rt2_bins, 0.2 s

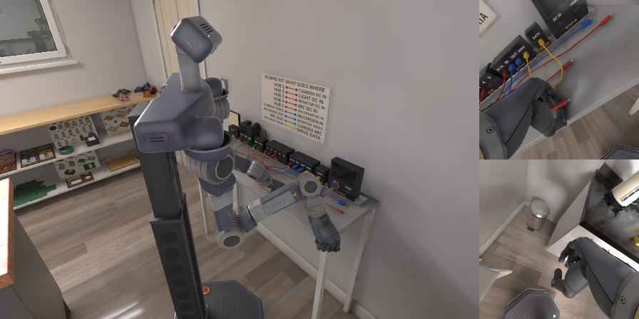R 429 -186 109, -4 22 -97, 46 -86 -21, 6, tips 17 32 106, 18 62 108, 6 43 74, -10 40 66, -22 39 59. L 351 205 -4, 4 -6 -100, -86 -51 0, 1, tips 17 -35 107, 18 -59 108, 7 -43 74, -10 -40 66, -21 -39 60. Base. Camera 137 -831 835, 3 87 -49, 100 -6 -5

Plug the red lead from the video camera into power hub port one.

0 128 128 128 128 128 128 240 128 128 128 128 128 128 128 128 128 128 128 128 128 128 128 128 128 128 128 128 128 255 128 126 126 129 131 126 128 128 128 128 128 128 128 128 128 128 128 128
